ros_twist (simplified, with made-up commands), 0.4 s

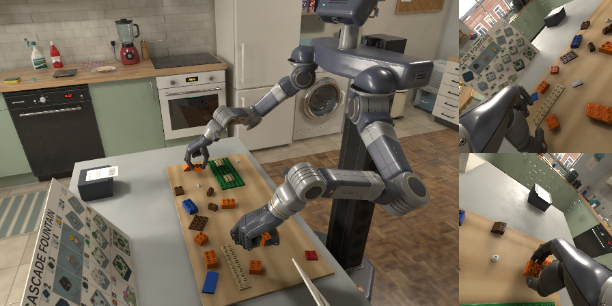R 575 -121 49, 0 1 -100, 94 -33 0, 26, tips 15 27 124, 23 67 125, 5 67 125, -10 41 57, -21 40 52. L 538 410 99, -1 1 -100, -94 35 1, 32, tips 16 -14 108, 16 -79 109, 6 -44 74, -10 -40 66, -21 -39 60. Base. Camera 767 972 699, -25 -84 -47, -95 30 -3

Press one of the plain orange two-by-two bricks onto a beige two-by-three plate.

right_twist: {linear: {x: -0.164, y: -0.088, z: 0.021}, angular: {x: 0.01, y: -0.02, z: 0.52}}
right_gripper: {position: 0.011}
right_thumb: {thumb_x: 0.000, thumb_y: 0.000, thumb_z: 0.000}
right_index: {index_x: 0.000, index_y: 0.000, index_z: 0.000}
right_middle: {middle_x: 0.000, middle_y: 0.000, middle_z: 0.000}
right_ring: {ring_x: -0.002, ring_y: 0.002, ring_z: -0.002}
right_little: {little_x: -0.001, little_y: 0.002, little_z: -0.002}
left_twist: {linear: {x: 0.000, y: 0.000, z: 0.000}, angular: {x: 0.00, y: 0.00, z: 0.00}}
left_gripper: {position: 0.033}
left_thumb: {thumb_x: 0.000, thumb_y: 0.000, thumb_z: 0.000}
left_index: {index_x: 0.000, index_y: 0.000, index_z: 0.000}
left_middle: {middle_x: 0.000, middle_y: 0.000, middle_z: 0.000}
left_ring: {ring_x: 0.000, ring_y: 0.000, ring_z: 0.000}
left_little: {little_x: 0.000, little_y: 0.000, little_z: 0.000}
cmd_vel: {linear: {x: 0.000, y: 0.000}, angular: {z: 0.000}}
